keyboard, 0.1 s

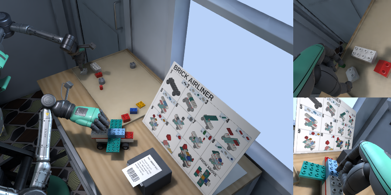R -152 781 660, 50 86 3, 84 -48 -27, 0, tips 21 44 80, 17 48 124, 6 44 75, -10 40 66, -22 39 60. L -326 832 1112, -1 100 -1, 0 -1 -100, 27, tips 15 -18 124, 15 -76 126, 7 -44 74, -10 -41 66, -21 -39 59. Base. Camera 1717, 0 69 72, 100 0 0

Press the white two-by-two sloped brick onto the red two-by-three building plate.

L> x1
